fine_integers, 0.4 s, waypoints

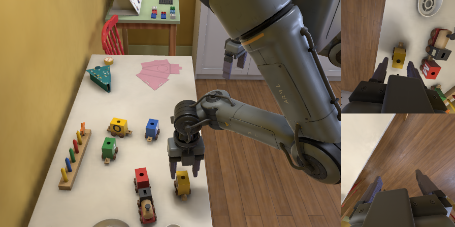R 266 -287 165, 0 0 -100, 0 -100 0, 94. L 141 177 82, 0 0 -100, 68 73 0, 54. Base. Camera -202 679 800, 48 -60 -64, -77 -64 2
26631,-28718,16546,-31416,-2,11,9400,14100,17712,8225,-11493,-29203,21,5380,0,0,0

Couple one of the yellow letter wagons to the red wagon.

26652,-28682,16546,-31411,-2,9,9400,14283,17799,5665,-11577,-29181,-3,5380,-13,17,1
